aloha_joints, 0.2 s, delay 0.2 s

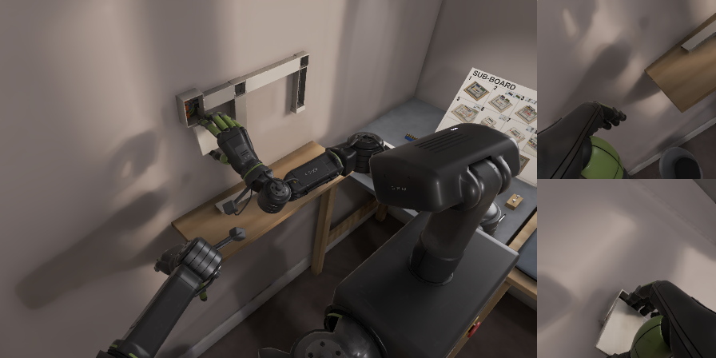R joints 82 16 -87 105 -30 -86 87, 594 26 1199, 97 1 -25, 25 3 97, 72, tips 15 4 125, 21 91 126, 4 91 125, -13 91 122, -27 89 109. L joints 91 67 -88 134 -122 78 -110, 420 228 997, 0 0 -100, -100 0 0, 96, tips 15 12 123, 21 -106 124, 4 -106 125, -13 -107 122, -28 -104 102. Torso joints 423. Base. Camera -69 434 1769, 54 -50 -68, -67 -74 1
[1.587, 1.172, -1.538, 2.345, -2.136, 1.361, -1.912, 1.00, 0.015, 0.012, 0.123, 0.021, -0.106, 0.124, 0.004, -0.106, 0.125, -0.013, -0.107, 0.122, -0.028, -0.104, 0.102, 1.430, 0.283, -1.520, 1.826, -0.519, -1.492, 1.526, 0.75, 0.015, 0.004, 0.125, 0.021, 0.091, 0.126, 0.004, 0.091, 0.125, -0.013, 0.091, 0.122, -0.027, 0.089, 0.109, 0.423, 0.000, 0.000, 0.000]

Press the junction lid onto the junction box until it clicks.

[1.588, 1.173, -1.537, 2.345, -2.135, 1.361, -1.913, 1.00, 0.015, 0.012, 0.123, 0.021, -0.106, 0.124, 0.004, -0.106, 0.125, -0.013, -0.107, 0.122, -0.028, -0.104, 0.102, 1.459, 0.297, -1.569, 1.677, -0.746, -1.383, 1.686, 0.59, 0.017, 0.051, 0.116, 0.021, 0.065, 0.125, 0.004, 0.075, 0.124, -0.012, 0.084, 0.122, -0.027, 0.089, 0.109, 0.423, 0.000, 0.000, 0.000]
